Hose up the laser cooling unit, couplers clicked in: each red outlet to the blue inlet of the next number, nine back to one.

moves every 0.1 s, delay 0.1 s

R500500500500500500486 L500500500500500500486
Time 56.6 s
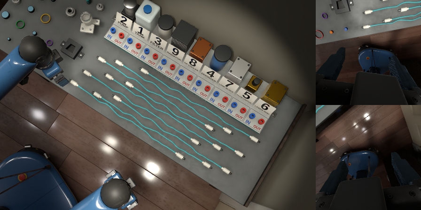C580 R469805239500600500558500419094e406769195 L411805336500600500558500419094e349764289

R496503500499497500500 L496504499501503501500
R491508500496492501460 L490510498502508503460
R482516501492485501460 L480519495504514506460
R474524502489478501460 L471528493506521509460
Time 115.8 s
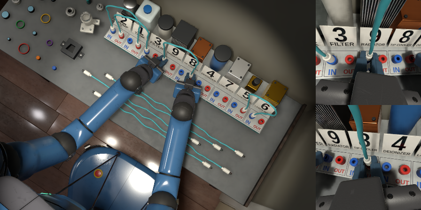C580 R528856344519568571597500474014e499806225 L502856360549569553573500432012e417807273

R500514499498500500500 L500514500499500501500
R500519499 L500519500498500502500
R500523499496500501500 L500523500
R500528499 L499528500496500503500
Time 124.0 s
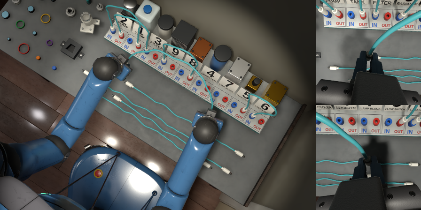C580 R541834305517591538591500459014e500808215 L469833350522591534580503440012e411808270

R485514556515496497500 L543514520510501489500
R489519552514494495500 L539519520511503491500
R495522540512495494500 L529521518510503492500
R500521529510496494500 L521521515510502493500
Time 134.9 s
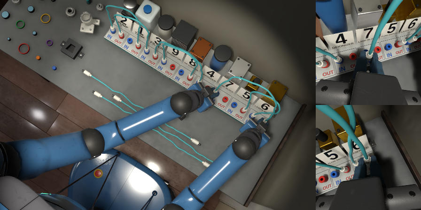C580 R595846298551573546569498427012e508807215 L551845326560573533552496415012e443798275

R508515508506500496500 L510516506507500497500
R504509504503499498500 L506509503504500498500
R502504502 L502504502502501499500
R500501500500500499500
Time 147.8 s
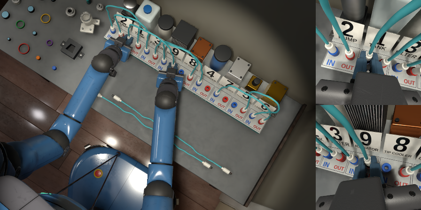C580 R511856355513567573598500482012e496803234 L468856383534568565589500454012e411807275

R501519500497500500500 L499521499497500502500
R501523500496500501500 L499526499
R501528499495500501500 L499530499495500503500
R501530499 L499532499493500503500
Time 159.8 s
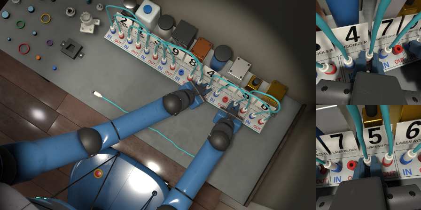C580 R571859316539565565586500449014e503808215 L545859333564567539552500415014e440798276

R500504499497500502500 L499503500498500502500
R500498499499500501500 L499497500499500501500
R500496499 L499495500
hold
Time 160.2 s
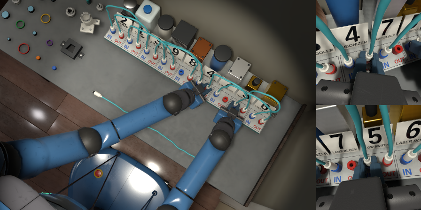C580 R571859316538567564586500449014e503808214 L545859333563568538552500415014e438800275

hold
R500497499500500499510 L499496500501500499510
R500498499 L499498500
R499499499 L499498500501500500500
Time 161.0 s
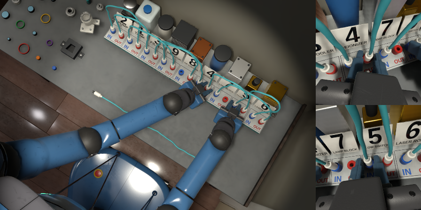C580 R571859316538567564586500449024e503808214 L544858333562568538552500415024e438799275

R497494494 L495494496
R494489490 L491489494
R491485486 L485485492
R488481481498498499500 L478481489500502503500
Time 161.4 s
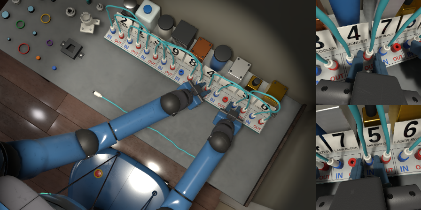C580 R569855313538567564586500449024e500809209 L541855331562568538552500415024e433802272

R485481477493495498500 L470481488500503506500
R482486474486490496500 L461486490500507513500
R480492474480486495500 L453492492500510520500
R481496475476483494500 L450496494500512524500
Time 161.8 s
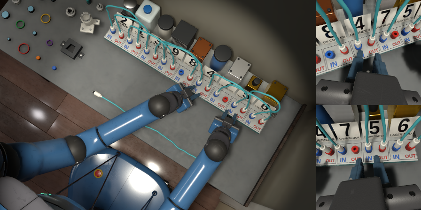C580 R562848302534575557591489460024e495809203 L527848326555577533545507411024e423806269

R481499475473481494500 L449500496500513526500
R482501476472480494500 L449502497500513527500
R483501477473481493500 L449503498500513528500
R484502477473481493500 L449503498500513527500
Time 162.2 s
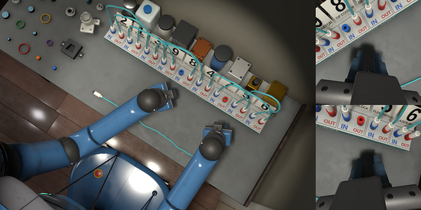C580 R554847291529590534596471494024e496809204 L504847324528593526521520404024e420807268

R484503476472481494500 L448503498499513527500
R484504476472481494500 L448504499499513528500
R485506477473481493500 L449506499500513528500
R485508477473481493500 L449509499500513527500
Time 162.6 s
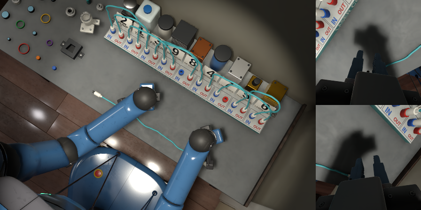C580 R547849281533594504588467534024e496809206 L482849323494597523493522403024e419807268

R485510477473481494500 L449511499500513527500
R486513477473481494500 L449513499500513527500
R486516477474481494500 L450515499500513527500
R487516479476483494500 L454515500500512525500
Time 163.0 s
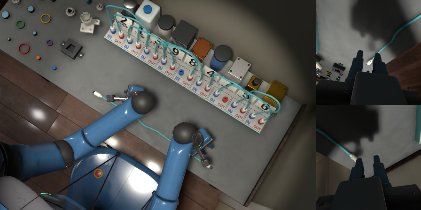C580 R541854271545587479570480569024e495809205 L460854323462588527467514407024e414808264

R489514482478485494500 L459513500500511522500
R492509488484489496500 L471509500500508516500
R495505493490494498500 L483506500500505510500
R498503496496497499500 L493503500500502505500
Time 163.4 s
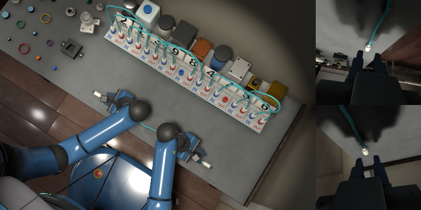C580 R536859264557574466554498584024e494809205 L445859323443575534451502413024e410809262

L498501500
hold
hold
R506506496500501500500 L492506507500501500500
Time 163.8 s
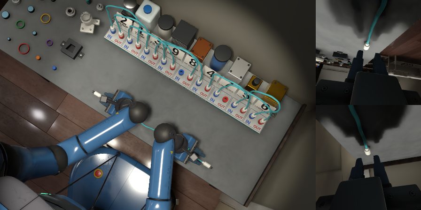C580 R536860263558573465552499585024e494809204 L444860323441573534450500413024e410809262

R512512491500502500500 L485512514500502500500
R515514488 L482514515
R516513489 L483513511
R512512492 L488512507
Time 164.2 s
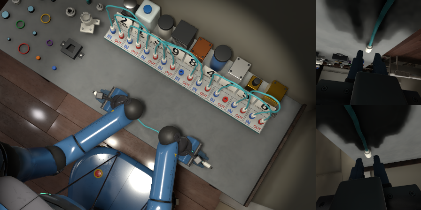C580 R541865259557574464554499584024e494809202 L437864328441573535449500414024e407809261

R507510496500500500500 L493510504
R503508499 L497508502
R501507500500500500477 L499507500500500500476
R500504500 L500504500
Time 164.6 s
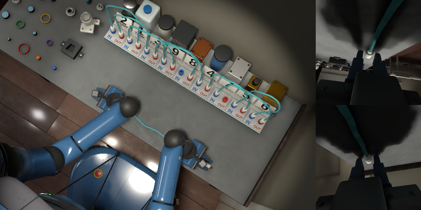C580 R544869258557573464554500584024e494809203 L435869329441573535449500414024e407809261

hold
hold
hold
hold
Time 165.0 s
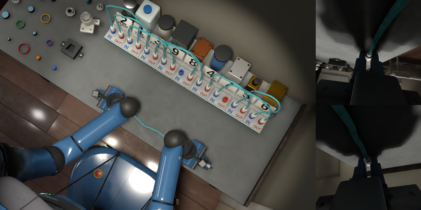C580 R544869258557573464554500584013e494809203 L434869329441573535449500414013e407809261

hold
hold
R499495500504504501500 L501495499501496496500
R499490501509509502500 L501490499502491491500
R498483501514515503500 L502483498502486486500
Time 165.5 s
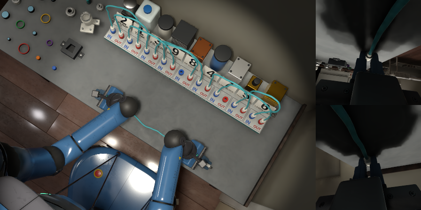C580 R544868258555576465557496582012e494809202 L435868329443575534453503412013e406809261

R498477502518520504500 L504477498503481482500
R499475506521523505500 L510475499503478479500
R500476511521523505500 L516476499503478479500
R501477515521523505500 L522478500504478479500
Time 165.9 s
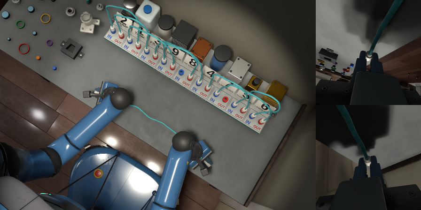C580 R543858260540588474580481557012e493809200 L438858329458588523483517403013e405809260

R503478517521523505500 L525479502504478479500
R504479518521523505500 L526478502503478479500
R503479519521523504500 L527478502503478479500
R504478519521523504500 L528479502503478479500
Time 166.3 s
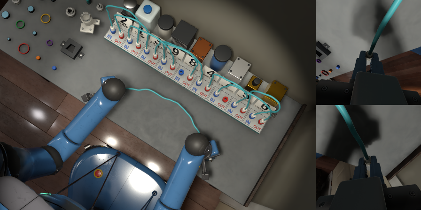C580 R545849268527596492595475519012e494809202 L449849329481597518522522405013e406809262

R505478520521523505500 L529478502504478478500
R505478521522523505500 L530478503504478478500
R506478523522523504500 L532479504504478478500
R507480527522522504500 L537480507504480478500
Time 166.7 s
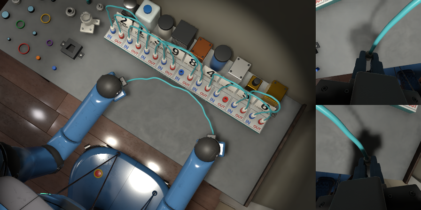C580 R547839277521597515596483477012e495809204 L462839330507597521558513420013e407809263

R509483532522520504500 L544482509504483478500
R512490538520515502500 L552490511505489481500
R514498542516509499500 L557498514506496485500
R514506544512503497500 L560506515506502488500
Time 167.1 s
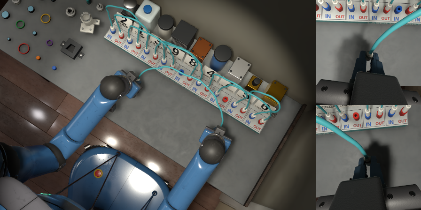C580 R551833292524589538586498450012e497809207 L482833335530590532576498435013e411808266

R513511543510499496500 L558511516506506491500
R512514540509498495500 L552514515507507493500
R512516535509498495500 L545516515508506493500
R511518528509498494500 L534518513509505494500
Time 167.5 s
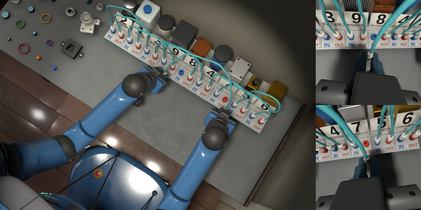C580 R557838310529581551586501449012e501808213 L507838342543582537571495429013e421806272

R509519522508499494500 L524520512509503494500
R508520517508499494500 L517520511509501495500
R507519514508499494500 L512520511509501496500
R505515510506500495500 L508515508507501497500
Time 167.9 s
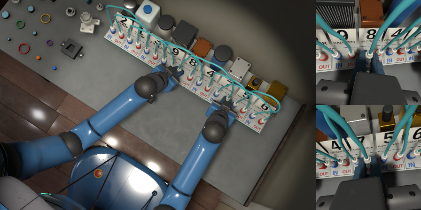C580 R561847320534571561587501450012e501808214 L517846347551573546568498427013e423805273

R503510506503500497500 L504510504504500498500
L501505502502500499500
hold
hold
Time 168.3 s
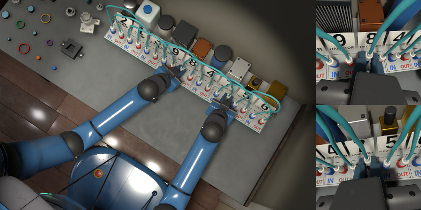C580 R563850322537567564587500450012e501808215 L519850349554569549568500426013e423805273

hold
R499507499 L500506500
R499513498 L500512500
R499512499 L499512500
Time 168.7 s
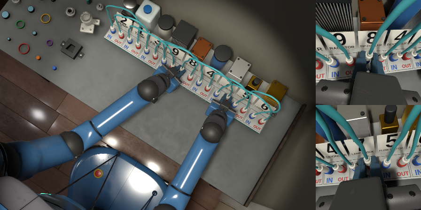C580 R562853321537567564587500450012e501808214 L519853349554569549568500426013e423805273

R500510499 L499510500
R500510499 L499511500
R500512500 L500511500499500501500
R500514500499500501500 L500513500
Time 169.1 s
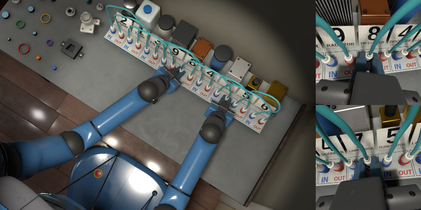C580 R562857321537567565587500450012e501808215 L519857349554569549568500426013e424805273

R500520500497500502500 L500519500498500502500
R500525500 L500523500
R500529499495500503500 L500527500497500504500
R500531499 L500527500
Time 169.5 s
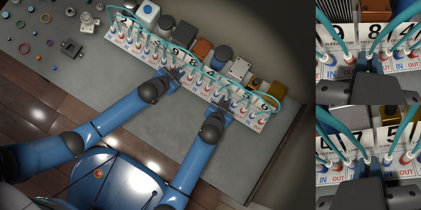C580 R562858321538565566587500450012e502807216 L519859349554567551568501427013e425804274

R500531499
R500521500495499504500 L499520500495501504500
R500512499496499503500 L499512500496501503500
R500505499497500502500 L499504500498500502500
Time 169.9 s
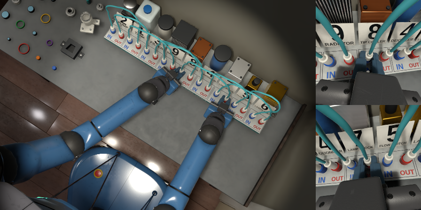C580 R562859321537566566587500451014e502808215 L519859349555567550567500426013e424805274

R500498499498500501500 L499498500499500501500
R500497500 L499496500
hold
R500496499
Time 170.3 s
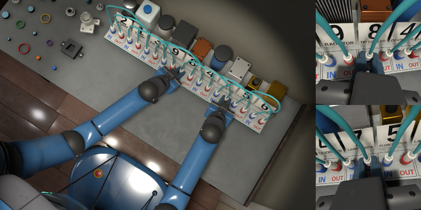C580 R562859322536568564587500451014e501808215 L519859349554569549567500426014e424805274

hold
hold
R500498499501500499510 L499497499501500500510
R500499499 L499499499
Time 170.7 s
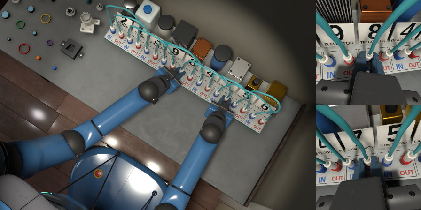C580 R562859322536567564587500451014e501808215 L519859349554569549567500426014e424805274

R500499499500500500500
R500500499
R499499498
R498499497 L498499498
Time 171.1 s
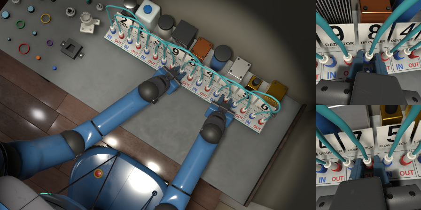C580 R562859321536567564587500451024e501808215 L519859349554568549567500426024e424805273

R497497497 L497497497
R497495495 L495495496
R495491491 L492490493
R492486486 L488486489
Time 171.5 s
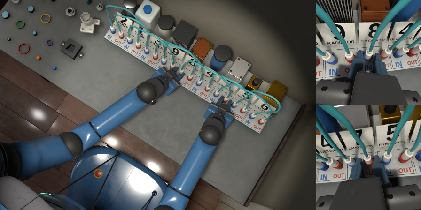C580 R561856319536567564587500451024e500808212 L517856347554569549567500426024e421806271

R489480481 L485480486
R487476478 L482476483
R487475477 L481475482
R488477479 L482477484
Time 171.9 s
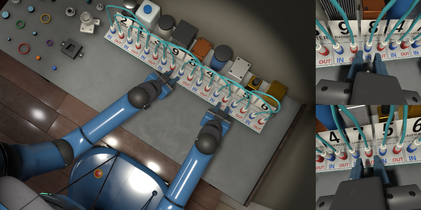C580 R556846310536567564587500451024e495809203 L509846340554568549567500426024e413808265

R492484485 L487483489
R496491492 L493490494
R498496497 L497496497
hold
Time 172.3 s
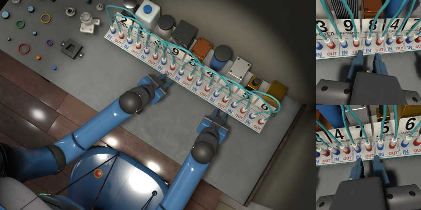C580 R553841305536567564587500451024e492809198 L505841337554568549567500426024e409809262

R500500500
hold
hold
hold
hold
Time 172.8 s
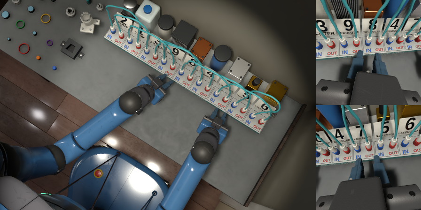C580 R553841305536567564587500451024e492809198 L505841337554568549567500426024e409809262

hold
hold
hold
hold
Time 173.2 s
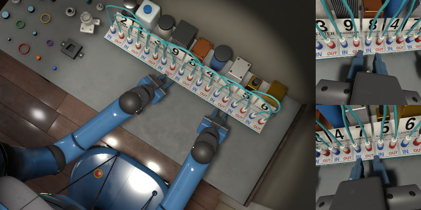C580 R553841305536567564587500451024e492809198 L505841337554568549567500426024e409809262

hold
hold
